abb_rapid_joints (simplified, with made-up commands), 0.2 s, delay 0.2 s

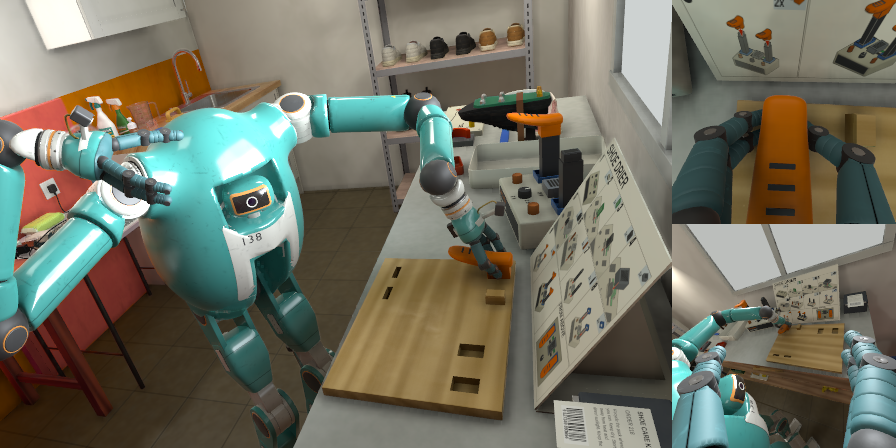R joints 37 67 48 137 -63 85 -53, 295 -225 445, 54 76 -37, 68 -65 -34, 126, tips 0 -75 146, 12 74 147, -12 74 147. L joints 76 60 -71 99 -125 76 -5, 570 261 43, 40 18 -90, 40 -91 0, 28, tips 0 23 145, 12 -23 146, -12 -23 146. Torso joints 468. Base. Camera 1030 -527 644, -69 57 -44, 70 69 -20
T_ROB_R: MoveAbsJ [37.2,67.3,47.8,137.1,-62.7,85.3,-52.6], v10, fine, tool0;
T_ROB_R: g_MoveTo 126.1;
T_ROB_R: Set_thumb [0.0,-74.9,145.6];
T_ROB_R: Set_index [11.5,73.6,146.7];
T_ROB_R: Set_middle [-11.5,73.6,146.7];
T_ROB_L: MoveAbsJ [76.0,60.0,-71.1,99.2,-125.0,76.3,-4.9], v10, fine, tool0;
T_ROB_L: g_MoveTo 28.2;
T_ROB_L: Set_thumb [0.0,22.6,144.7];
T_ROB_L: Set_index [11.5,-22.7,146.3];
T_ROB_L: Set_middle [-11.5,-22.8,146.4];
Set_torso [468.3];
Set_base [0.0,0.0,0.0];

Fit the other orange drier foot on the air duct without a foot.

T_ROB_L: MoveAbsJ [77.3,61.0,-70.1,100.2,-123.3,77.9,-5.5], v100, fine, tool0;
T_ROB_L: g_MoveTo 13.2;
T_ROB_L: Set_thumb [0.0,-5.2,132.2];
T_ROB_L: Set_index [11.5,1.2,137.4];
T_ROB_L: Set_middle [-11.5,0.2,137.4];
Set_base [-0.2,-0.1,0.0];
